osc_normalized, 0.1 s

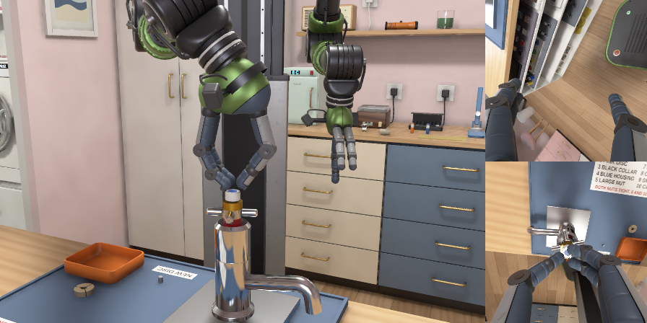R 665 10 214, 0 0 -100, -20 -98 0, 4, tips 0 -11 144, 12 10 146, -12 10 146. L 254 221 122, 44 0 -90, -90 0 -44, 126, tips 0 75 145, 12 -74 147, -12 -74 147. Base. Camera 1268 41 375, -97 -3 -22, -3 100 0

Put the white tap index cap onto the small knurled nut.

[0.000, 0.000, 0.000, 0.000, 0.000, 0.000, 1.00, 0.000, 0.040, -0.020, 0.000, -0.024, -0.011, 0.000, -0.032, -0.011, 0.000, 0.000, 0.000, 0.000, 0.000, 0.000, -1.00, 0.000, 0.000, 0.000, 0.000, 0.000, 0.000, 0.000, 0.000, 0.000, 0.000, 0.000, 0.000]
